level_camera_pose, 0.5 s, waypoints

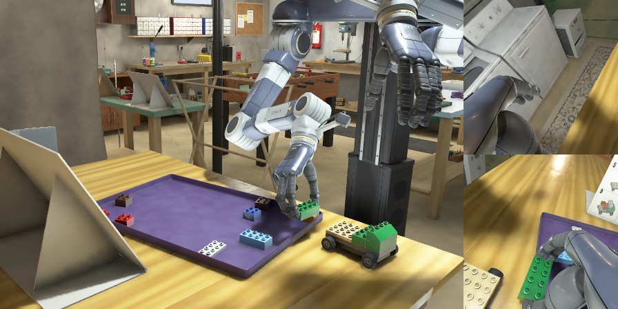R 161 381 926, 21 94 -26, -74 -1 -67, 58, tips 14 10 124, 24 83 125, 6 83 125, -9 41 57, -21 41 52. L 246 127 711, -16 99 -3, -19 -1 98, 96, tips 15 12 123, 21 -106 124, 4 -106 125, -13 -107 122, -28 -104 102. Base. Camera 1426, 0 27 96, 100 -1 0
R540595481521594474426499433058t500500500i500500500m500500500r500500500l500500500 L562532428484599497481499598096t500500500i500500500m500500500r500500500l500500500 B500500500

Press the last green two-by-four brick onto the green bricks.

R563591468521594474425498434044t501522497i499487499m500489498r499502498l500501498
